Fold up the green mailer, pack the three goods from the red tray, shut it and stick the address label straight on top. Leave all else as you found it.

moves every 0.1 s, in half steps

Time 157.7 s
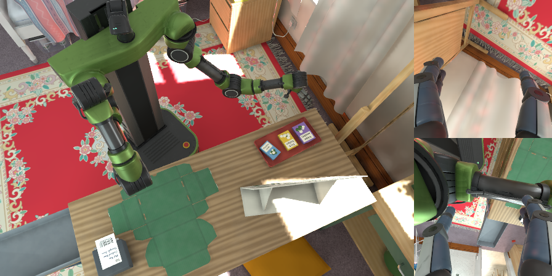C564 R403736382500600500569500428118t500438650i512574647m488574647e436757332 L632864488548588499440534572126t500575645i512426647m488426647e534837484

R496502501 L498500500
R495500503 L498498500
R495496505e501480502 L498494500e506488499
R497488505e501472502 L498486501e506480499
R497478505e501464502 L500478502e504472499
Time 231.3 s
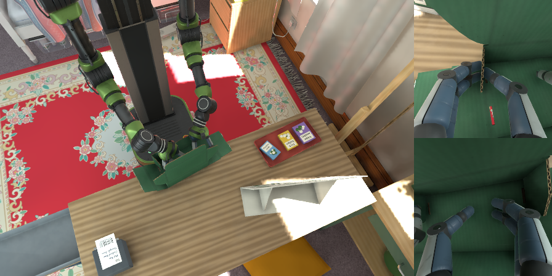C564 R468826366532588463413512453030t500476646i512523646m488522647e386762446 L499824380528563427406503467000t500506644i512492646m488492647e478762504

R492486500500496498500t500497500i500503500m500515503
R485456505499492496500t500489500i500511500m500525501
R478420515498492493500t500488499i500512500m500526499
R469396528496496489500t500491500m500505498 L496524501
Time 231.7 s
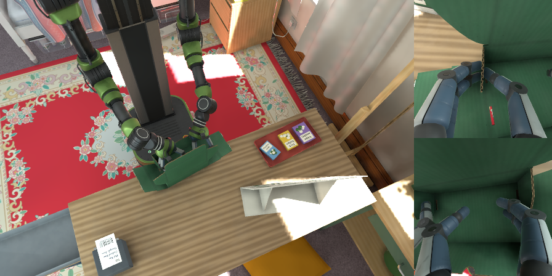C564 R466817367535586464415513450056t500466646i512532647m488546648e384762448 L499824380528563427406503467000t500506644i512492646m488492647e478763505

R451400534497500487500t500496500m500494499
R429420530499500487500m500490499
R402456522503500488500
R379486514504500491500
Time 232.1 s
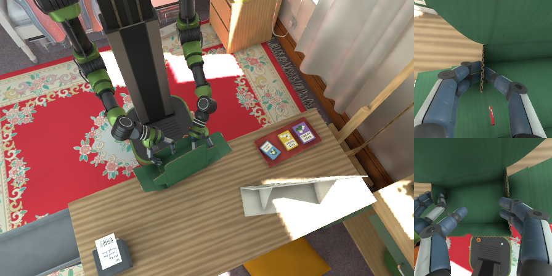C564 R454804372541584464416519449055t500464646i512535647m488537647e377763459 L499824380528563427406503467000t500506644i512492646m488492647e478763504

R362510510506500491500
R356520507508500494500m500499500 L498524500
R355526503510500492500
R361534496513500489500
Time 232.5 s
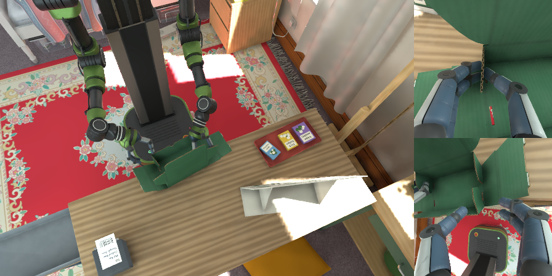C564 R430807373545583468417526450055t500464646i512535647m488536647e376762467 L499824380528563427406503467000t500506644i512492646m488492647e478762504

R370548477519500480500
R382562460525502471500
R396574444532502462500
R410580437533502458500
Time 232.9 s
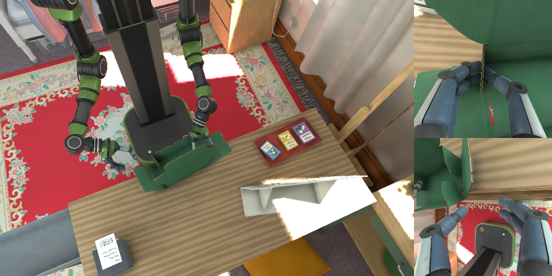C564 R412817367560578479424547456055t500464646i512535647m488536647e378763456 L499824380528563427406503467000t500506644i512492646m488492647e478763504

R432564447527502465500
R460538468
hold
hold
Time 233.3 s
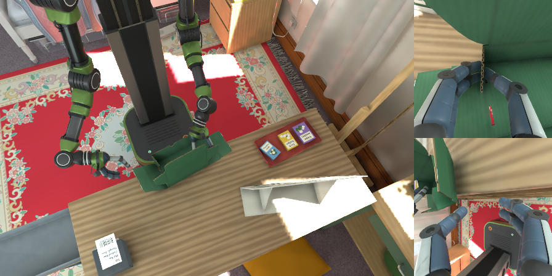C564 R405822362569571486430560461055t500464646i512535647m488536647e373761440 L499824380528563427406503467000t500506644i512492646m488492647e478762505

hold
R499504498
hold
R499504494504500499500 L496522499
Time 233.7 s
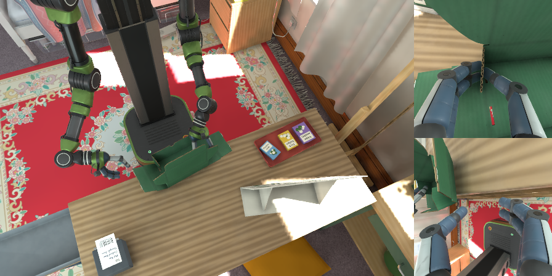C564 R405822362568572486430560462055t500464646i512535647m488536647e374761440 L499824380528563427406503467000t500505644i512492646m488492647e478762504

R508502485517504496500 L498520500
R518498476530508495500 L499520498
R526496467541512493500
R529496466545512494500
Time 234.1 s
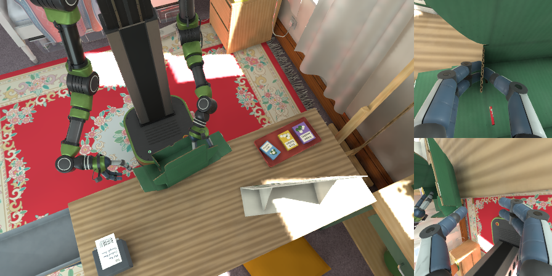C564 R409822358570571495430567476055t500464646i512535647m488536647e373760434 L499824380528563427406503467000t500506644i512492646m488492647e478763504

R528496468545512494500
R529492472541512493500
R531486483530508493500
R534480496518506494500
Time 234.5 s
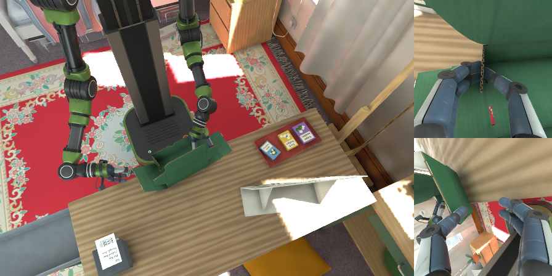C564 R414819355572569507431573495055t500464646i512535647m488536647e373757426 L499824380528563427406503467000t500506644i512492646m488492647e478762504

R537478509510502494500
R539480516505502495500
R542484520505502497500
R542486522504504499500t500499500i500501500
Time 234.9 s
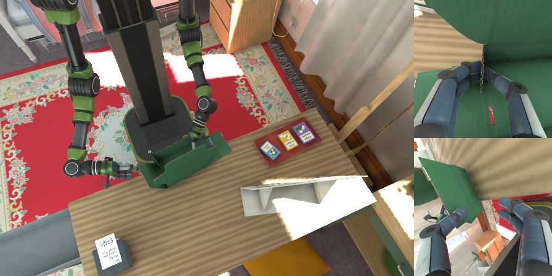C564 R421815357574567508433574499055t500464646i512535647m488536647e375759431 L499824380528563427406503467000t500506644i512492646m488492647e478763504

R541488526504508501500
R540490530503512503500t500498499i500502500m500501500
R537492534501518506500t500498499
R535492535496526509500t500498500
